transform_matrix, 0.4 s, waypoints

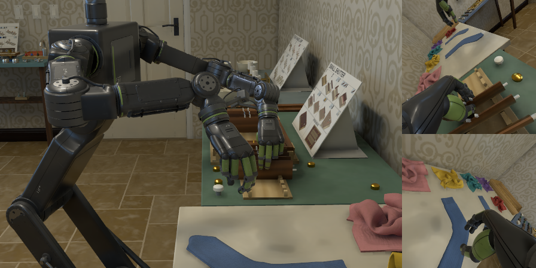R 537 -400 155, 0 0 -100, 77 -64 0, 32, tips 15 24 124, 24 70 125, 6 70 125, -10 40 67, -21 39 59. L 536 13 47, -1 1 -100, -26 97 1, 4, tips 15 -38 124, 24 -56 125, 7 -57 125, -10 -40 63, -21 -39 57. Base. Camera 737 -1396 588, -26 92 -30, 96 27 -2
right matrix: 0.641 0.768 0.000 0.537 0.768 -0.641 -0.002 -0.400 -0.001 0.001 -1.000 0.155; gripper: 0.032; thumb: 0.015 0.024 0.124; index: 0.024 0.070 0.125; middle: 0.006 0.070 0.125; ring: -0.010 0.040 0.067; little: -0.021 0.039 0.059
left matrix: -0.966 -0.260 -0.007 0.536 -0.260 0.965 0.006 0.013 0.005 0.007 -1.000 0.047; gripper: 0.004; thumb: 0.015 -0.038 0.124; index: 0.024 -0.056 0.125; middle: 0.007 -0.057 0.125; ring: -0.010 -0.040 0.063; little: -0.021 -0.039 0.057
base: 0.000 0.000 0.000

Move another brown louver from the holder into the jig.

right matrix: 0.641 0.768 0.000 0.537 0.768 -0.641 -0.003 -0.400 -0.002 0.001 -1.000 0.155
left matrix: -0.966 -0.260 -0.006 0.535 -0.260 0.966 0.005 0.014 0.004 0.007 -1.000 0.098; gripper: 0.000; thumb: 0.017 -0.054 0.118; index: 0.022 -0.048 0.122; middle: 0.006 -0.050 0.121; ring: -0.010 -0.040 0.059; little: -0.021 -0.040 0.053
